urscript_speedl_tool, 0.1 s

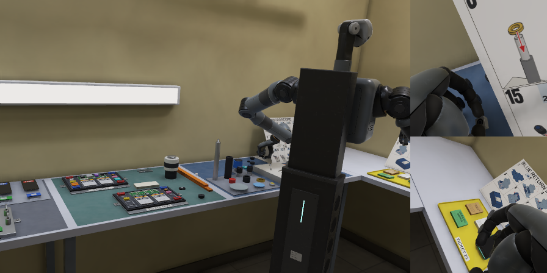R 1032 336 1716, 0 100 0, 41 0 91, 16, tips 17 24 108, 26 69 109, 6 44 75, -13 40 67. L 400 552 2056, 0 100 0, 90 0 -44, 2, tips 17 -32 108, 25 -57 109, 6 -44 65, -13 -41 57. Base. Camera 588, 2 21 98, 100 -8 0

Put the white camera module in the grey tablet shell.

speedl(in_tool([0.000, 0.000, 0.000, 0.00, 0.00, 0.00]), a=5) # right
rq_move(213) # right
set_thumb([0.000, 0.000, 0.000]) # right
set_index([0.000, 0.000, 0.000]) # right
set_middle([0.000, 0.000, 0.000]) # right
set_ring([0.000, 0.000, 0.000]) # right
speedl(in_tool([0.000, 0.000, 0.000, 0.00, 0.00, 0.00]), a=5) # left
rq_move(255) # left
set_thumb([0.000, 0.000, 0.000]) # left
set_index([0.000, 0.000, 0.000]) # left
set_middle([0.000, -0.010, -0.015]) # left
set_ring([0.000, 0.000, 0.000]) # left
set_base([0.000, 0.000, 0.00])
